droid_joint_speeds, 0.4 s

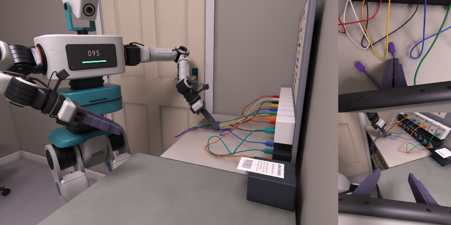R joints 125 58 -147 125 -10 17 -91, 400 -81 966, 18 82 -54, 98 -21 0, 80. L joints 86 85 -120 126 26 -67 104, 411 467 819, 48 39 -79, 63 -78 0, 2. Torso joints 354. Base. Camera 1013 -391 1193, -71 64 -27, 68 73 -4

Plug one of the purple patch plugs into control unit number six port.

[0.00, 0.00, 0.00, 0.00, 0.00, 0.00, 0.00, 0.38, -0.01, 0.04, 0.00, 0.03, -0.05, 0.12, -0.16, 1.00, 0.000, 0.000, 0.000, 0.000]
